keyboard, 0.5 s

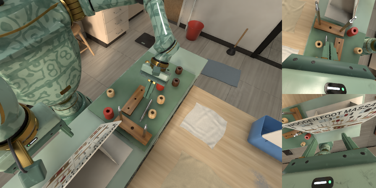R -191 361 80, 0 100 0, -58 0 -82, 80. L 48 511 331, -27 84 -46, -86 0 51, 2. Base. Camera 1552, 4 84 55, 100 -4 0

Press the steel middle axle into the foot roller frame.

L> a6 f44 s19 i17 e1 l10 z26
